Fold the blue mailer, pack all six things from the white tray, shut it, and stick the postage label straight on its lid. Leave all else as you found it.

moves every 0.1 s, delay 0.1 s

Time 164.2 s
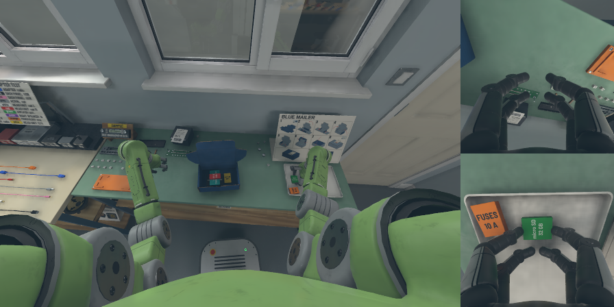C556 R603710347500600500505500600042t518471647i518530646m482510641r482489642e568624282 L408679351494597525403500477026t518521647i518479647m482479647r482521646e441632266

R500490499r500487503
R500482499
R500474499t500504499i500494499m500501500r500499500
R500472499t500508498i500489498m500493498r500506498
R500481499t500512497i500483496m500487497r500512497
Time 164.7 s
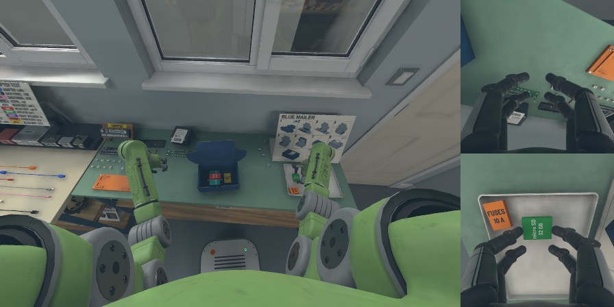C556 R603702347500600501505499600044t518470647i518531647m482527646r482472646e567622281 L408679351494597525403500477026t518521647i518479647m482479647r482521646e441632265

Rt500514497i500480495m500486496r500514496
R500499500t500512497i500482496m500492498r500508498
Rt500509498i500486497m500501501r500499501
Rt500506498i500489498m500507502r500493502
Rt500505499i500492498m500508502r500492502
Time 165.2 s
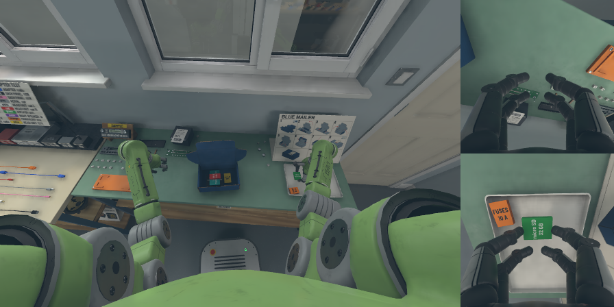C556 R603699347500600500505500600043t518471647i518530647m482515644r482484644e567621281 L408679351494597525403500477026t518521647i518479647m482479647r482521646e441632265

R499499498t500504499i500493499m500507502r500493502
R498499498i500494499m500506501r500494501
Rt500504499i500495499m500504501
Ri500493499m500501500r500499500
Rt500507498i500489497m500496499r500504499
Rt500510498i500485497m500492498r500508498
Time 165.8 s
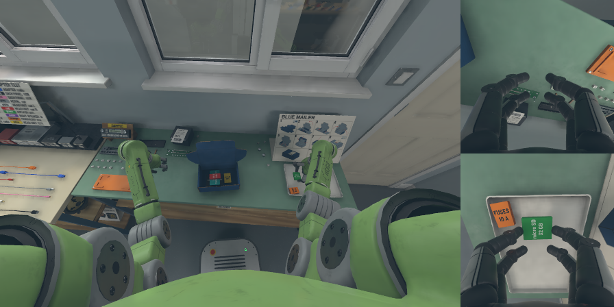C556 R602699347500600500505500600044t518471647i518531647m482524646r482474646e566621280 L408679351494597525403500477026t518521647i518479647m482479647r482521646e441632266

R494494499i500485496r500508498
R482484499500499500500i500486497m500496499r500504499
R465479499t500508499i500489498m500501501r500499501
R448481498500498500500t500506498i500492498m500505501r500495501
R437486498500498500500t500505499i500493499m500506502r500494502
